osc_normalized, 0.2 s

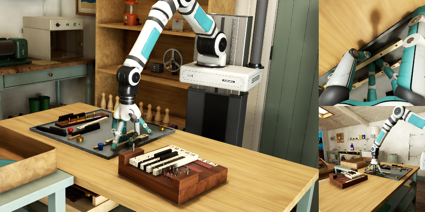R 610 -112 828, 0 0 -100, -15 -99 0, 20, tips 0 -18 146, 112 -36 130, 11 14 147, -11 15 147, -109 -35 133. Base. Camera 1815 628 1358, -86 -43 -26, -46 89 5

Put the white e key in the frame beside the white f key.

[0.001, -0.003, -0.011, 0.000, 0.000, 0.000, 0.78, 0.000, 0.008, 0.004, 0.000, 0.000, 0.000, -0.007, -0.014, -0.001, 0.004, -0.009, 0.004, 0.000, 0.000, 0.000, 0.000, 0.000, 0.000]
